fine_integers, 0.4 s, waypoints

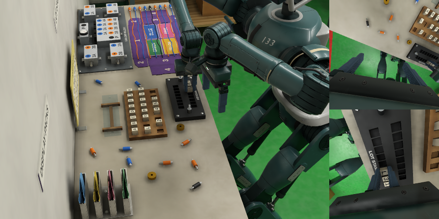R 309 -144 35, 0 0 -100, 98 -18 0, 20. L 360 188 239, 0 0 -100, 0 -100 0, 110. Base. Camera 830 1209 1083, -23 -75 -62, -95 31 -2
30915,-14352,3456,24113,20111,-32,2019,36027,18756,23921,31414,14,5,11000,0,0,0

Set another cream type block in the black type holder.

30921,-14354,3843,24113,20111,-32,3173,36038,18755,23922,31414,15,2,11000,-17,-8,0
